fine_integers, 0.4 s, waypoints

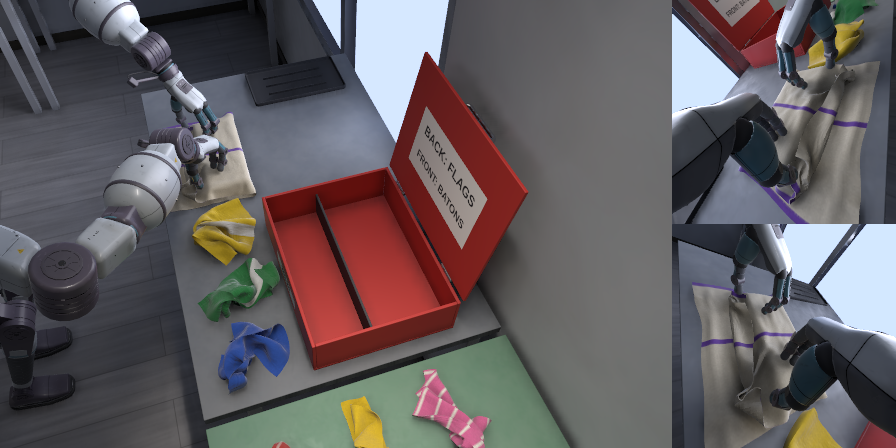R 758 -38 53, 1 1 -100, 70 71 1, 60, tips 21 18 153, 30 98 155, 6 98 155. L 759 162 52, 1 0 -100, -70 71 0, 61, tips 21 -17 153, 29 -99 154, 6 -98 154. Base. Camera 737 -1238 1254, 20 59 -78, 95 -32 0
75796,-3784,5349,11860,29072,144,5995,2139,1772,15347,2982,9812,15470,604,9801,15491,75934,16232,5222,-11911,29010,6,6055,2095,-1744,15316,2944,-9868,15443,586,-9810,15390,0,0,0

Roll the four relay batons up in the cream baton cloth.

77892,-3760,5353,11869,29057,140,6015,2152,1743,15347,2979,9831,15472,606,9821,15499,78069,16315,5147,-11918,29000,31,6011,2105,-1755,15318,2922,-9829,15451,582,-9872,15423,12,-1,-1
